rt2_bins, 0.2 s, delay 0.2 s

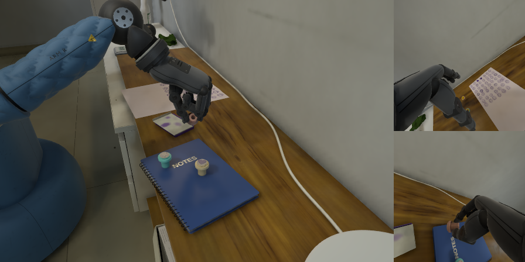R 611 -398 100, 6 3 -100, 89 -46 4, 4, tips 16 30 124, 24 57 125, 6 45 64, -14 43 57. L 597 9 277, 0 0 -100, -100 0 0, 96, tips 17 13 122, 29 -106 123, 6 -107 125, -18 -107 121. Camera 467 -859 380, 26 80 -55, 95 -32 -2

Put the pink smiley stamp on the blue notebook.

0 118 97 122 156 124 126 254 128 128 128 128 128 128 128 128 128 128 128 128 128 128 128 128 128 128 0 128 128 128 128 128 128 128 128 128 128 128 128
